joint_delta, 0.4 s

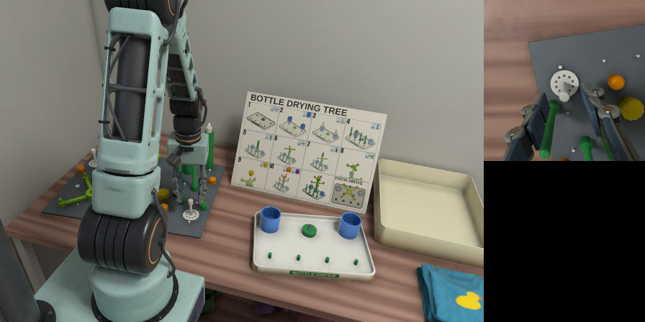R joints -5 20 3 127 -2 33 -3, 401 48 87, 0 0 -100, -22 97 0, 44. Torso joints 340. Base. Camera -325 -262 747, 80 19 -57, 27 -96 5

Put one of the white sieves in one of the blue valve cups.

R498518498505498477502482 B500500500
